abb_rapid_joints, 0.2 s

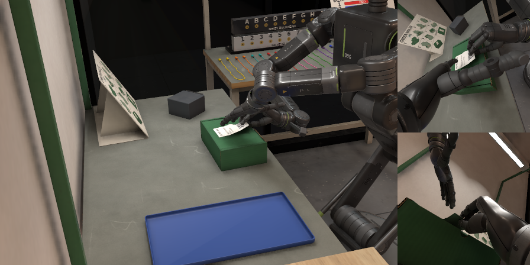R joints 56 16 -101 94 125 99 -76, 525 -22 952, 94 -12 -30, 30 -3 95, 0, tips 15 43 124, 21 54 125, 4 54 125, -12 48 120, -27 51 109. L joints 94 29 -101 68 121 -57 -49, 571 102 972, 0 4 -100, -22 97 4, 96, tips 123 -3 33, 26 -141 100, 5 -152 103, -17 -142 101, -37 -121 88. Torso joints 318. Base. Camera 1193 1300 1646, -31 -84 -44, -92 38 -6
T_ROB_R: MoveAbsJ [55.7,16.2,-101.4,94.1,125.1,99.0,-76.2], vmax, fine, tool0;
T_ROB_R: g_MoveTo 0.0;
T_ROB_R: Set_thumb [15.1,43.0,123.7];
T_ROB_R: Set_index [21.0,53.6,125.3];
T_ROB_R: Set_middle [3.8,53.6,124.9];
T_ROB_R: Set_ring [-12.5,48.3,120.4];
T_ROB_R: Set_little [-27.3,50.9,109.1];
T_ROB_L: MoveAbsJ [94.4,29.3,-100.8,67.6,121.3,-56.8,-48.9], vmax, fine, tool0;
T_ROB_L: g_MoveTo 96.0;
T_ROB_L: Set_thumb [122.5,-2.9,32.7];
T_ROB_L: Set_index [26.1,-140.6,100.3];
T_ROB_L: Set_middle [4.5,-152.2,103.3];
T_ROB_L: Set_ring [-17.0,-141.7,100.7];
T_ROB_L: Set_little [-36.9,-120.7,88.3];
Set_torso [318.2];
Set_base [0.0,0.0,0.0];

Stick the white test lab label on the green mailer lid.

T_ROB_R: MoveAbsJ [55.6,16.2,-101.4,94.2,125.0,99.0,-76.2], vmax, fine, tool0;
T_ROB_R: Set_thumb [14.4,56.2,118.6];
T_ROB_R: Set_index [19.8,44.6,121.2];
T_ROB_R: Set_middle [4.2,48.9,122.5];
T_ROB_R: Set_ring [-11.7,47.0,120.8];
T_ROB_R: Set_little [-27.2,51.7,109.1];
T_ROB_L: MoveAbsJ [94.0,24.9,-102.6,66.5,121.2,-53.6,-46.6], vmax, fine, tool0;
T_ROB_L: Set_thumb [122.4,-1.0,31.8];
T_ROB_L: Set_middle [4.6,-152.2,103.3];
T_ROB_L: Set_little [-36.9,-120.5,88.4];
Set_torso [316.7];
Set_base [0.1,0.1,0.0];
